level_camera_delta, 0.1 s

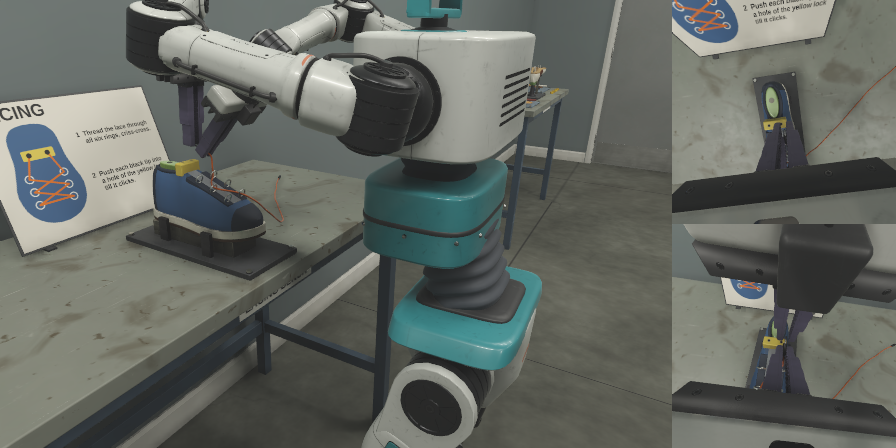R -261 245 1020, -57 74 35, 52 1 85, 6. L -291 228 1038, -7 100 4, 52 0 85, 10. Base. Camera 1301, 0 37 93, 100 -1 0

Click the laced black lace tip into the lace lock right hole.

R502496508501505501494 L487494499500500500518 B500500500
